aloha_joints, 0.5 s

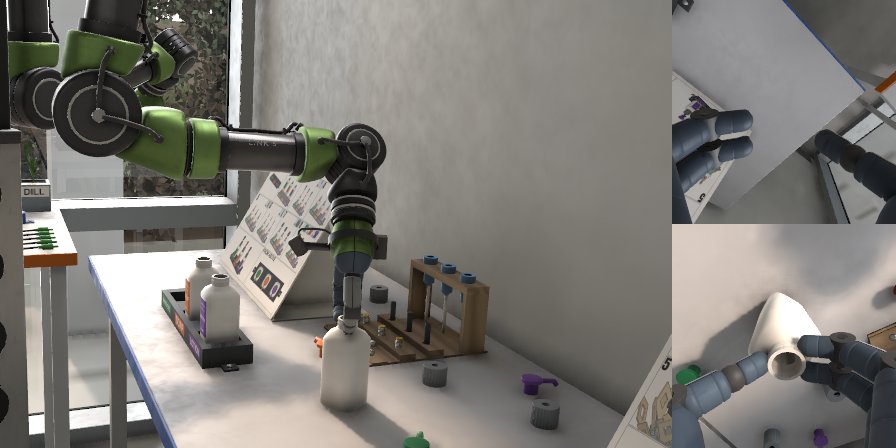R joints 20 -18 105 -36 -98 -74, 288 -358 110, 3 4 -100, 62 78 5, 20, tips 0 -19 130, 12 18 131, -12 18 131. L joints 18 -7 118 -42 -107 -102, 367 385 243, 0 0 -100, -34 94 0, 45, tips 0 32 130, 12 -31 131, -12 -31 131. Torso joints 817. Base. Camera -393 -1109 464, 64 74 -20, 76 -65 5
[0.307, -0.122, 2.051, -0.734, -1.870, -1.779, 0.36, 0.000, 0.032, 0.130, 0.012, -0.031, 0.131, -0.012, -0.031, 0.131, 0.354, -0.316, 1.840, -0.621, -1.717, -1.287, 0.16, 0.000, -0.019, 0.130, 0.012, 0.018, 0.131, -0.012, 0.018, 0.131, 0.817, 0.000, 0.000, 0.000]

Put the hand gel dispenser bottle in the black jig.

[0.307, -0.122, 2.051, -0.734, -1.870, -1.779, 0.36, 0.000, 0.032, 0.129, 0.012, -0.031, 0.130, -0.012, -0.031, 0.130, 0.353, -0.320, 1.875, -0.624, -1.743, -1.305, 0.02, 0.000, -0.005, 0.121, 0.012, 0.007, 0.125, -0.012, 0.009, 0.125, 0.817, 0.000, 0.000, 0.000]
